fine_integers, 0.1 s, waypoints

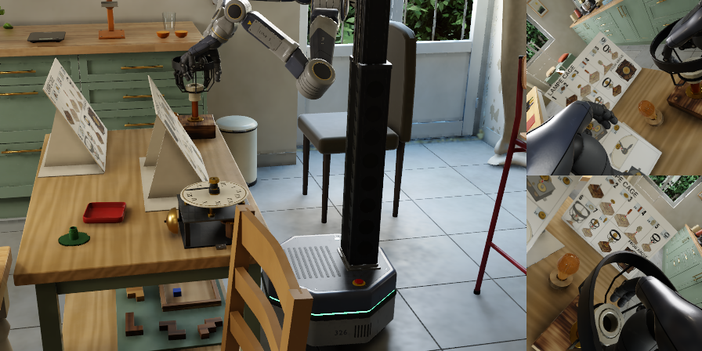R 505 40 978, -1 -1 -100, 99 16 -1, 64, tips 15 7 124, 24 86 125, 6 86 125, -10 41 63, -22 40 56. L 483 281 1061, 0 0 -100, -94 34 0, 74, tips 15 -2 125, 24 -91 126, 6 -91 126, -10 -40 66, -21 -39 59. Base. Camera 577 2427 1576, -12 -92 -36, -99 13 1
50459,3975,97812,-20369,-23912,197,6447,1513,670,12422,2356,8626,12510,586,8610,12506,-1020,4083,6273,-2206,3992,5641,48274,28138,106051,17999,-25730,52,7371,1480,-242,12454,2385,-9092,12557,636,-9134,12571,-991,-4039,6638,-2139,-3884,5917,0,0,0

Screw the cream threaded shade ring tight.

50451,3963,97788,-13211,-28465,108,6340,1513,772,12422,2355,8674,12508,584,8562,12511,-1020,3983,6573,-2117,3991,5732,48221,28141,106105,17890,-25814,155,7373,1492,-208,12451,2378,-9057,12552,639,-9057,12477,-996,-4048,6679,-2097,-3877,5999,-6,-2,0
